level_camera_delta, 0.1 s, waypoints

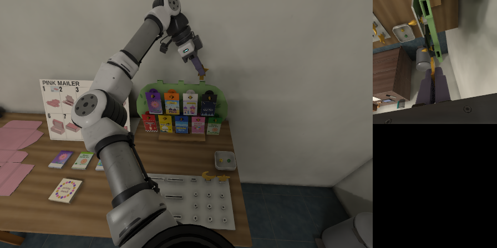R 56 276 570, 51 86 -4, 7 0 100, 4. Base. Camera 1402, 0 69 72, 100 0 0

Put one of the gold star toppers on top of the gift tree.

R501501503500500500497 B500500500
